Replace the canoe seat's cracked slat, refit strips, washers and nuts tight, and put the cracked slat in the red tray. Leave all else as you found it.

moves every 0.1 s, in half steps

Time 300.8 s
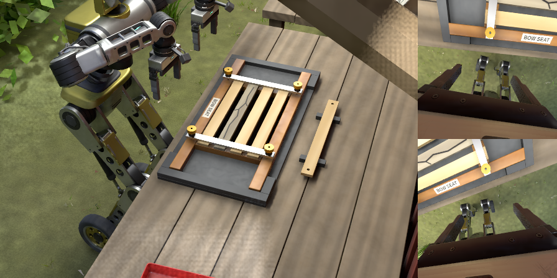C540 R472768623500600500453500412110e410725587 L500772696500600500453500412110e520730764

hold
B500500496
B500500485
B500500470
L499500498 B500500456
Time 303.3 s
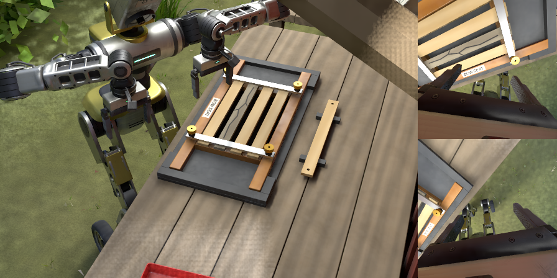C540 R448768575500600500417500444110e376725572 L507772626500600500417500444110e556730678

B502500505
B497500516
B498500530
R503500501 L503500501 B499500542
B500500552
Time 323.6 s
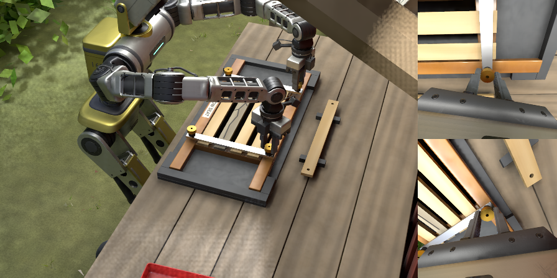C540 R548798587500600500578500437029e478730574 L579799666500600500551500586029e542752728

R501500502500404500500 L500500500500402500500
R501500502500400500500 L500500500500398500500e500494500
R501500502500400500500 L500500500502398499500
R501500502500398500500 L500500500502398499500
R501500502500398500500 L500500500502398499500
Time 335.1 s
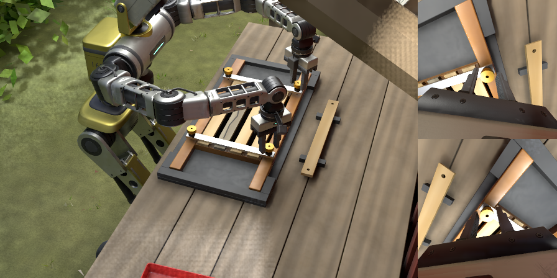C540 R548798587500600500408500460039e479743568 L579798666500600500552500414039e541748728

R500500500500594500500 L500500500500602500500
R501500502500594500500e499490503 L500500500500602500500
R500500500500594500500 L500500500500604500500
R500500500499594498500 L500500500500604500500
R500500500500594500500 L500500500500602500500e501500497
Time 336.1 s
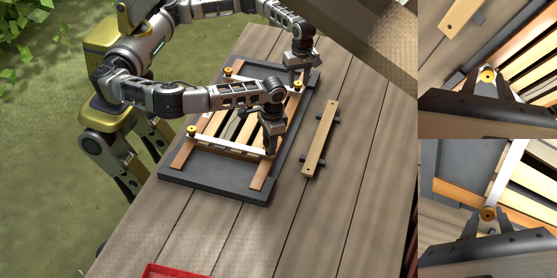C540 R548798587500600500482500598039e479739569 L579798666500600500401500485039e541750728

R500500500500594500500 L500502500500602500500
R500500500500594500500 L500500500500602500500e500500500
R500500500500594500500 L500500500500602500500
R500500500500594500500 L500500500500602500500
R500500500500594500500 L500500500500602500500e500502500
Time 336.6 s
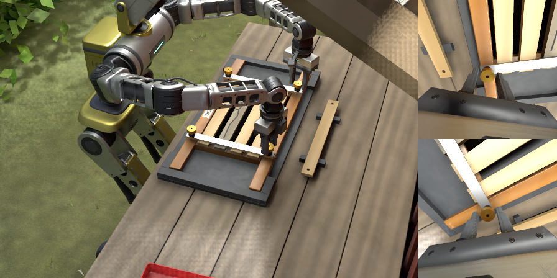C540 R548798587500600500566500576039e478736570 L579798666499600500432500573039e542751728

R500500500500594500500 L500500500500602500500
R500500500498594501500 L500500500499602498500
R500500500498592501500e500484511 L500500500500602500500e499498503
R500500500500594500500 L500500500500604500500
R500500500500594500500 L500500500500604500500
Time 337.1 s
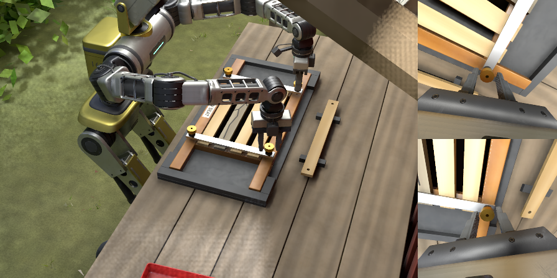C540 R548798587500600500600500496039e478733572 L579798666500600500523500597039e542752728

R500500500500594500500 L500500500500602500500
R500500500500586500500 L500500500498594501500e500496500
R500500500500554500500 L500500500500558500500
L502498499500520500500
hold
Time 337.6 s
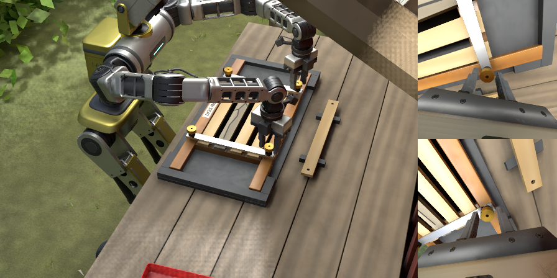C540 R548798587500600500580500440039e478731573 L579798666500600500577500563039e542751727

R500500500500500500500 L500500500
hold
R500500500500498500461 L498502501500498500461
R497500499500488500500 L498502501500492500500
R497500499500476500500 L500500500500482500500
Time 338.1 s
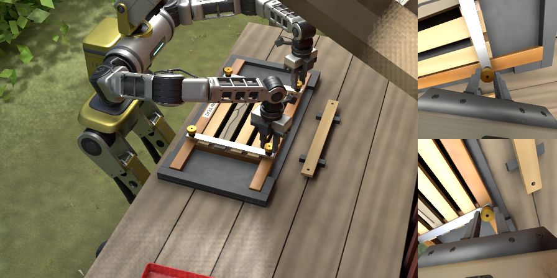C540 R548798587500600500584500445029e478731573 L579798666500600500574500567029e542752728

R497500499500454500500e501498497 L498500501500466500500
R497500499500432500500 L498500501500450500500
R497500499500414500500 L498500501500438500500
R497500499500402500500 L498500501500430500500
R497500499500398500500 L498500501500426500500
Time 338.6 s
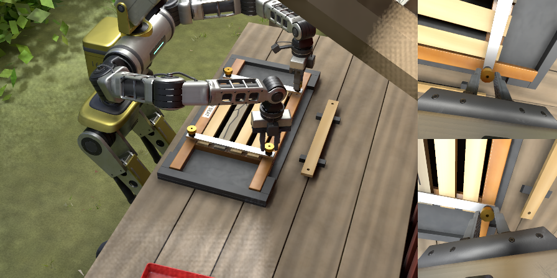C540 R548798587500600500599500516029e478733571 L579798666500600500529500596029e542751728

R497498499500396500500 L498500501500426500500
R497498499500396500500 L498500501500426500500
R497498499500396500500 L498500501500426500500e501494497
R497498499500396500500 L498498501500426500500
R499498498500398500500 L498498501500426500500
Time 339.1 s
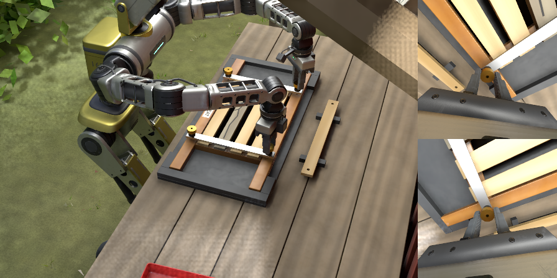C540 R548798587500600500541500591029e478737570 L579798666500600500459500591029e542751728

R499498498500398500500e499504498 L498498501501426502500
R497498499500398500500 L498498501501424502500
R497498499500398500500 L498498501500424500500
R497496499500398500500 L498498501500426500500e500494500
R497496499500398500500 L498498501501426502500
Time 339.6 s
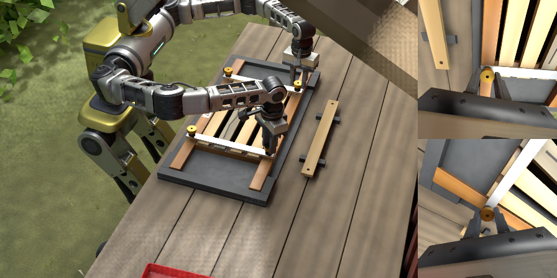C540 R548798587500600500448500585029e478739569 L579798666500600500409500543029e542751728

R497496499500398500500 L500498500501426502500
R499496498500398500500 L500496500500426500500
R500496500500396500500 L498496501500426500500e501494497
R500496500500396500500 L498498501500426500500
R498496501500398500500 L500500500500426500500
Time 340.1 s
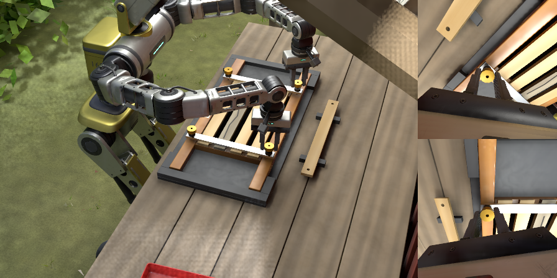C540 R548797587500600500400500504029e479742568 L578798666500600500404500473029e541750728

R498498501500398500500e499502498 L500500500500426500500e499494498
R500498500500398500500 L500498500500426500500
R500498500500398500500 L500498500500426500500
R500500500500398500500 L500498500500426500500
R500500500500398500500 L500500500500426500500
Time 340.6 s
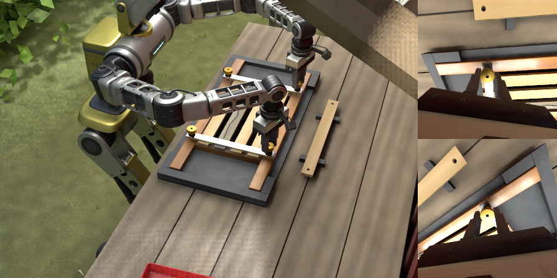C540 R548797587500600500440500420029e478744567 L579797666500600500444500417029e541750728

R500500500500406500500 L500498500500430500500e499492498
R500498500500442500500 L500498500500458500500
R500500500498480501500 L500498500500486500500
R500500500498496501500
hold
hold
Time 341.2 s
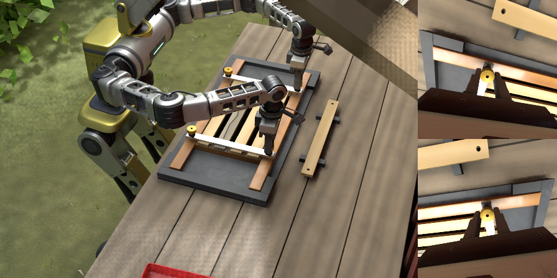C540 R548797587500600500473500404029e479745567 L579797666500600500468499405029e541749728

R494486496 L498486507
R483474489e483482489 L496474519
R456478470500504500500e458482469 L489480551500502500500
R432496451500508500500 L484498581
R426526445502510499500 L482526593500504500500
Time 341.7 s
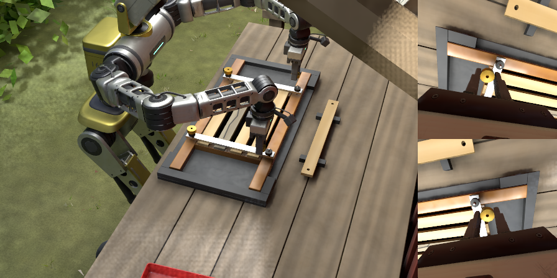C540 R539794580500600499470499405029e470742561 L576794677500600499467499406029e540748739

R430554450501510502500 L481552586502506499500
R453568466501508502500 L488568558
R479566484 L495566527501502502500
R493550494 L499550509
R499530498 L498530501e498504505
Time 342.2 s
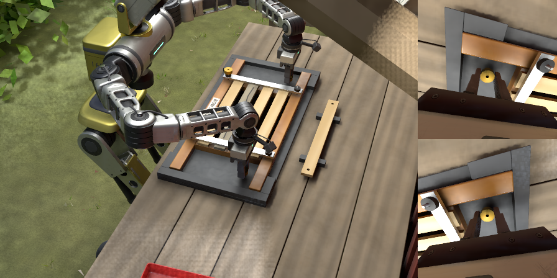C540 R529810572500600500465500406029e459750553 L574810690500600500464500407029e537755752

L500512500
R500502500
hold
hold
R500500500500502500514 L499500498500500500514
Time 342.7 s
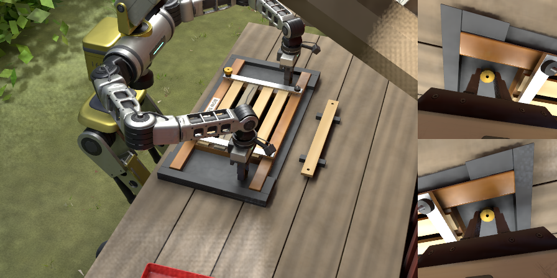C540 R529811572500600500465500406029e459750553 L574811690500600500464500407031e537755752

hold
R500500500500500500500 L500500500
hold
R500494500 L500494500
R500482500 L500482500
R500468500 L498468501
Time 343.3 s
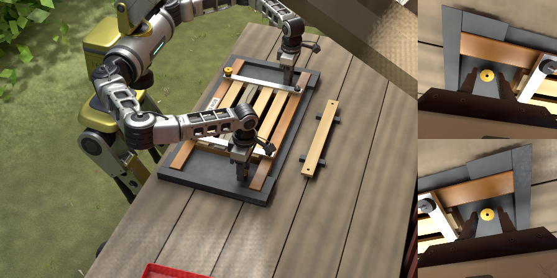C540 R529809572500600500464500407043e459750553 L574810690500600500464500407043e537754752

R496458501 L498458501
R490450508500522500500 L489450500500522500500
R483446517500562500500e487468501 L476446498500562500500
R476450526500590500500 L463452499500590500500
R467462532500598500500 L457462499500598500500
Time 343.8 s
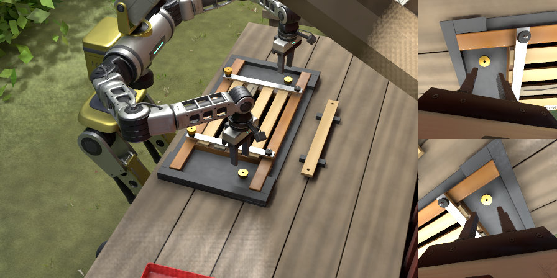C540 R525796576501600500430500428043e456743553 L569796690500600500430500429043e535750754

R465476532501600502500 L452474499500598500500e492490514
R465484532501600502500 L450482498500598500500e492492514
R465488532500600500500 L452488499500598500500e494500513
R466492534500600500500 L452492499501598502500e495502510
R466494534500600500500 L452496499501600502500e495502510
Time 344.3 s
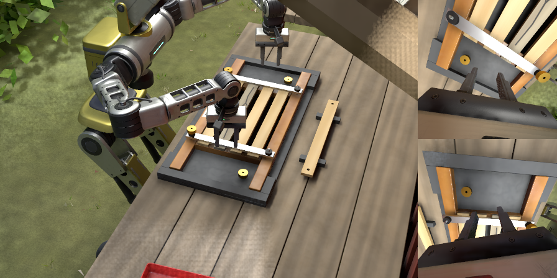C540 R515791585500600500401500515043e451740552 L555791690500600500401500515043e534749757

R465498532500600500500 L454498498500600500500e495502510
R465500532502600499500 L452500499500598500500e497504508
R465500532502600499500 L452500499500598500500e497504508
R465500532500600500500 L452500499500598500500e498504505
R466500534501598502500 L451500499500600500500e499506503
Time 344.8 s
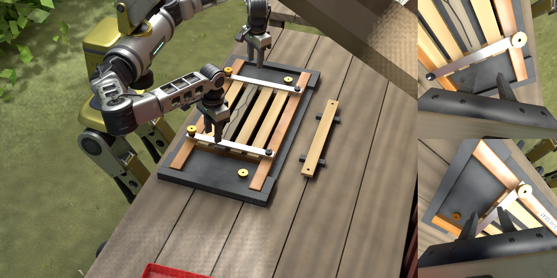C540 R506791594500600500455501589043e447737552 L542791689500600500454500589043e533750760

R464500535500598500500 L450500498501600502500e501506502
R462500536500600500500 L448500498501598502500e500500500
R459500539500600500500e489478504 L444502498500598500500
R458502542500600500500e492476507 L439504497500598500500
R459514539501582502500e498484505 L444514498501580502500
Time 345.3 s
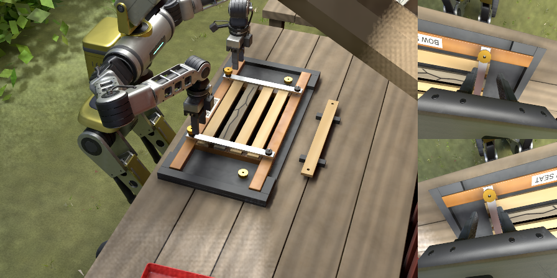C540 R495791605500600499545500589043e445731553 L527792689500600500546500589043e533751759

R468530529503550501500e503496503 L457530499501548502500
R481536518502524499500 L474534499498522501500
R493530509500508500500 L489530500498508501500
R499518503 L498518501
R500508500 L500508500
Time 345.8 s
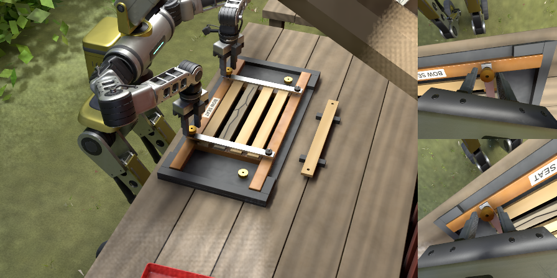C540 R490799609500600500566500576043e446732553 L520799689500600500566500575043e533754759

hold
hold
hold
R501500497500490500460 L502500499500488500460
R501500497500476500460 L501500497500472500460
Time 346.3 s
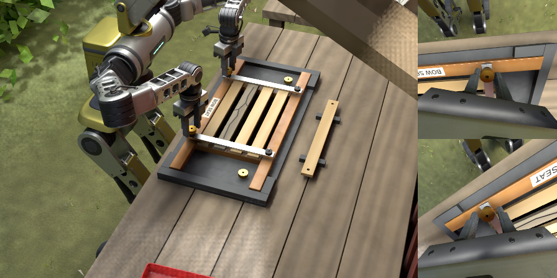C540 R490799609500600500561500579030e446732553 L520799689500600500561500580027e533754759

R499500498500454500460 L499500498500450500469
R499498498500432500490 L500500500500428500500
R499498498500416500490 L500500500500410500500
R499498498500404500490e499506498 L500500500500398500500
R499498498500400500500 L500500500500392500500
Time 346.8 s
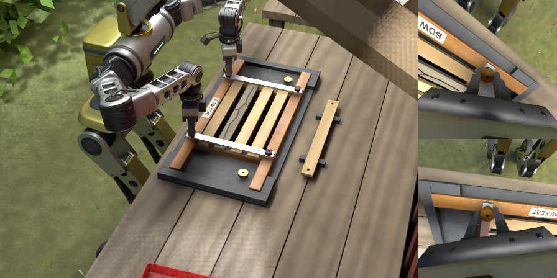C540 R490799609500600500492500600028e446735552 L520799689500600500486500599027e533753759

R499498498500398500500 L500500500500390500500e497486499
R499500498500398500500 L500500500500392500500
R499500498500398500500 L499500498500392500500
R499500498500398500500e499508498 L499500498500390500500
R499500498500400500500 L501500497501392502500
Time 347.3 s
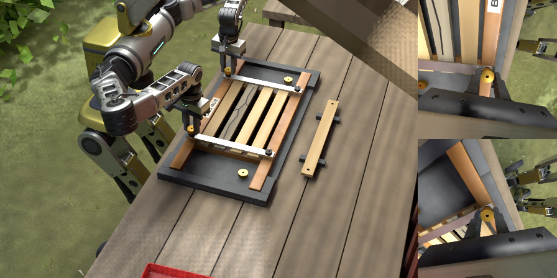C540 R490799609500600500413500550027e447737551 L520799689500600500408500538027e533751759

R499498498500400500500 L501500497501392502500e498486501
R499498498500398500500 L501500497500390500500
R499500498500398500500 L501500497500390500500
R499500498500400500500e499506498 L501498497500392500500
R499500498500400500500 L502500499500392500500
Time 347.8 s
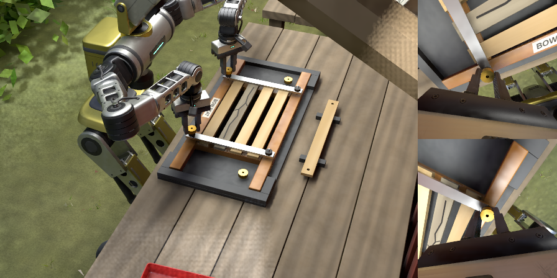C540 R490799609500600500409500458027e447740551 L520799689500600500420500440027e532748759

R499500498500400500500 L502500499500392500500
R499498498500400500500e501506497 L502500499500392500500e494486502
R499498498500398500500 L502500499500390500500
R499498498500398500500 L502500499500390500500
R499500498500400500500e499506498 L502498499500392500500
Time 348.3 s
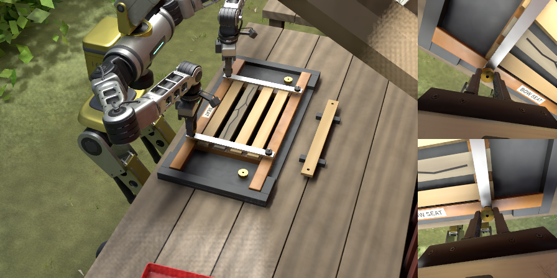C540 R490799609500600500483500401027e448743550 L520799689500600500511500401027e532745760

R499500498500400500500 L502500499500392500500
R499498498500398500500 L502500499500390500500
R499500498500398500500 L502500499500390500500e495486504
R499500498500406500500e500506500 L502500499500400500500
R499500498500442500500 L502500499500438500500
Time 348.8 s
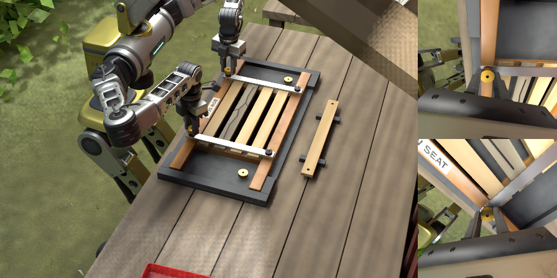C540 R490799609500600500566500425027e448745550 L520799688500600500588500452027e531742760

R499500498500480500500 L502500499500478500500
hold
hold
R499500498500512500512 L502500499500512500512
R499500498500528500500 L502500499500528500500
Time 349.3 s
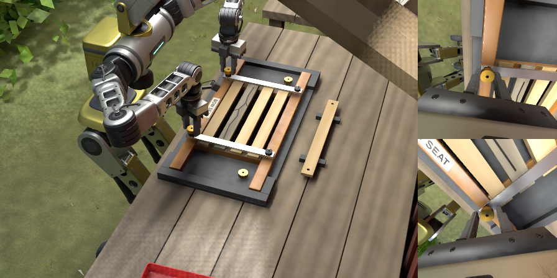C540 R490799609500600500565500424039e448745550 L520799688500600500587500450039e531742760

R500500500500552500500 L502500499500550500500
R501500502500572500500e501490504 L501500502500572500500
R500500500500590500500 L500500500500592500500
R500498500500604500500 L498500501500604500500
R500500500500608500500e499488503 L500500500500608500500e502506499
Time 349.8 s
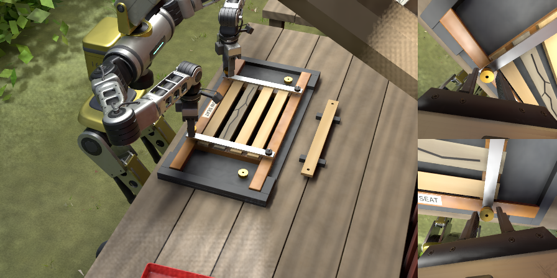C540 R490799609500600500490500400039e448744550 L520799688500600500525500403039e532745760

R502500499500608500500 L500500500500610500500
R500500500500608500500 L500500500500610500500
R500500500500610500500e496488501 L500500500500608500500
R500500500500610500500 L500500500500608500500
R501500502500608500500 L500500500500610500500e502508499
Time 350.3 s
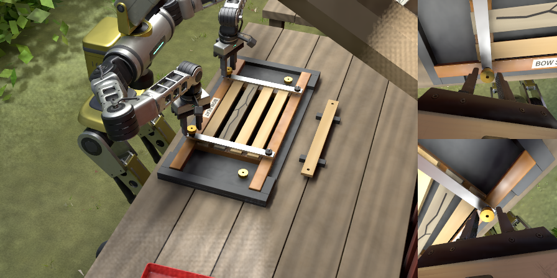C540 R490799609500600500409500458039e447741551 L520799689500600500429500430039e532748760

R500500500500608500500 L500500500500610500500
R500500500500608500500e496488501 L500500500500608500500
R500500500500608500500 L500500500500608500500
R500500500500610500500 L500500500500610500500e501504497
R500500500500610500500 L500500500500610500500
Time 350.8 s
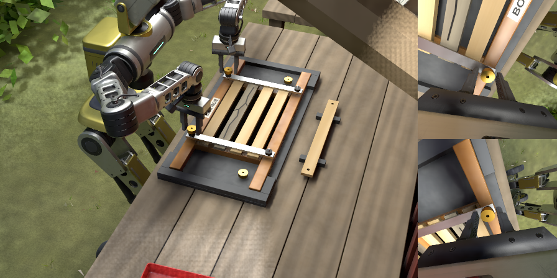C540 R490799609500600500418500557039e447738551 L520799688500600500403500526039e533750759

R500498500499608498500e494486502 L500500500500608500500
R500500500500608500500 L500500500500608500500
R500500500500608500500 L500500500500610500500
R500500500500608500500e498484505 L500500500500610500500e502504499
R500500500500608500500 L500500500500608500500
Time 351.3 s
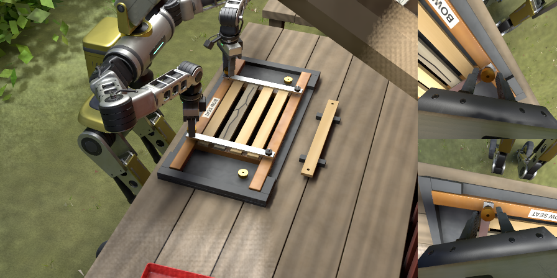C540 R490799609500600500507500600039e446735552 L520799688500600500474500596039e533752759

R500500500500610500500 L500500500500608500500
R500500500500610500500e498486505 L500500500500610500500
R500500500500608500500 L500500500500610500500
R500500500500608500500 L500500500498608501500e499504498
R500500500500608500500 L500500500498608501500
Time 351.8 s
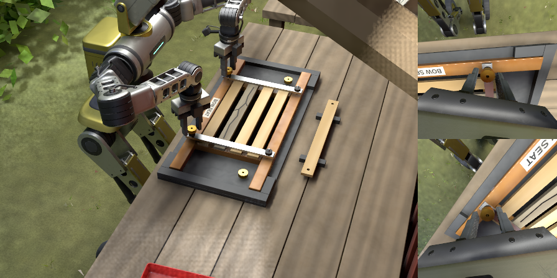C540 R490799609500600500589500545039e445731553 L520799688499600500570500572039e534754758

R500500500500608500500e497482508 L500500500500610500500
R500500500500610500500 L500500500499610498500
R500500500500602500500 L500500500500600500500
R500500500500562500500 L500500500500562500500
R500500500500522500500 L500500500500522500500
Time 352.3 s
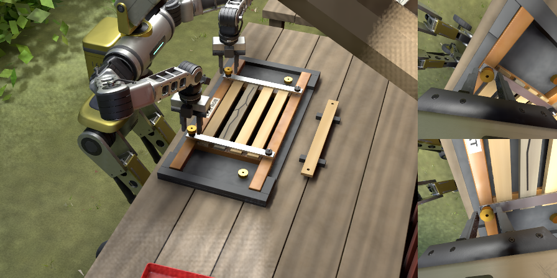C540 R490799609500600500594500467039e445728555 L520799688500600500600500500039e534757758

hold
hold
R498500501500486500461 L500500500500488500461
R499500503500472500500 L501500502500472500500e498492505
R501500502500450500500 L501500502500450500500
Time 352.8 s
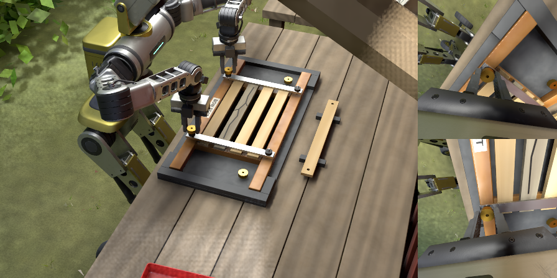C540 R490799609500600500598500481029e445728555 L520799688500600500599500514029e534756758

R501500502500428500500 L501500502500428500500
R499500503500410500500e501508497 L501500502500408500500
R499500503500396500500 L500500500500396500500
R498500501500392500500 L500500500500392500500e498488501
R498500501500392500500 L500500500500392500500
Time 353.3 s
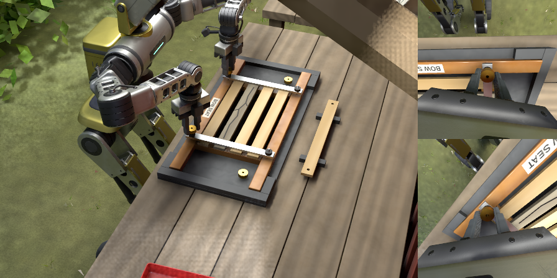C540 R490799609500600500575500566029e445731553 L520799689500600500549500587029e533754759

R498500501500390500500e503512497 L500500500500390500500
R498500501500390500500 L500500500500390500500
R498500501500392500500 L500500500500392500500
R498500501500392500500e504510499 L500500500500392500500e497488503
R498500501498392501500 L500500500500390500500
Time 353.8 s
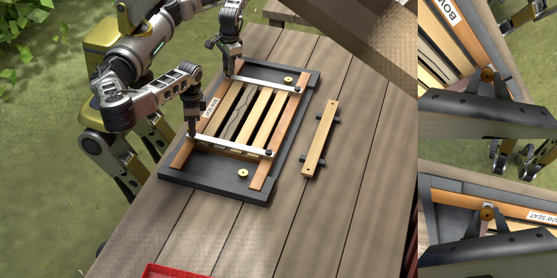C540 R490799609500600500482500598029e446735552 L520799689500600500449500586029e533752759

R498500501498390501500 L500500500500390500500
R497500499500390500500e502510499 L500500500500392500500
R497500499500392500500 L500500500500392500500
R497500499498392501500 L500500500500390500500e497488499
R499500498498392501500 L500500500500390500500
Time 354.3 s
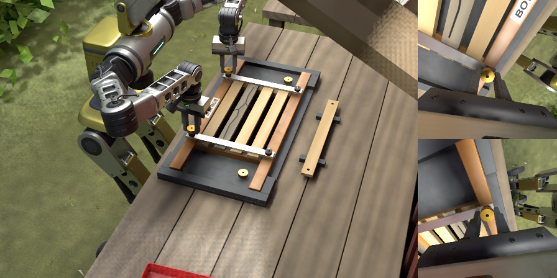C540 R490799609500600500406500534029e447738551 L520799689500600500400500500029e532750760

R499500498500392500500 L500500500500392500500
R499500498500392500500e499506498 L500500500500392500500
R499500498500392500500 L500500500500390500500
R499500498500392500500 L500500500500390500500e496484501
R499500498500390500500 L500500500500392500500
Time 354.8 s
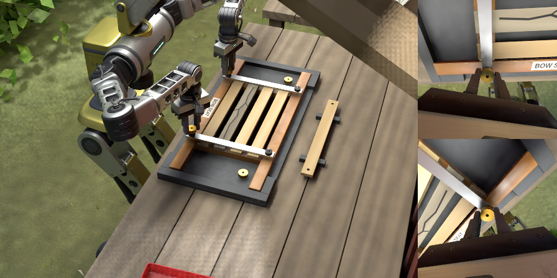C540 R490799609500600500423500437029e448741551 L520799689500600500449500414029e532747760

R499500498500390500500 L500500500500392500500
R500500500500392500500e502506499 L500500500500390500500
R502500499500392500500 L500500500500390500500
R502500499500392500500 L500500500500392500500
R502500499500392500500e501506497 L500500500500392500500e496486501
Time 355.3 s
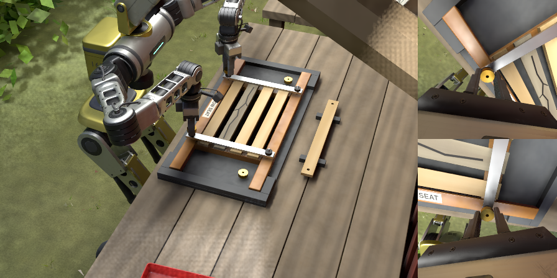C540 R490799609500600500515500401029e448744550 L520799689500600500548500412029e531745760

R500500500500392500500 L500500500500390500500
R500500500500398500500 L501500502500398500500
R500500500500436500500 L501500502500438500500
L501500502500478500500
hold
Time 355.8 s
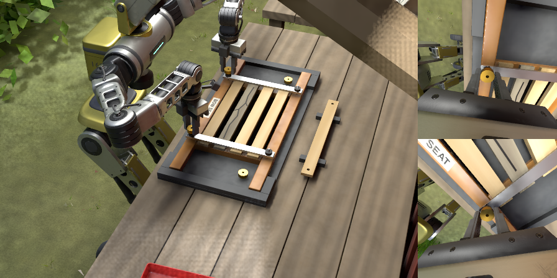C540 R490799609500600500567500426029e449746550 L520799688500600500589500455029e531743760

hold
R501500502500512500510 L501500502500512500510
R501500502500526500500 L501500502500528500500
R500500500500550500500e496490501 L500500500500552500500
R500500500500572500500 L500500500500574500500e500502500
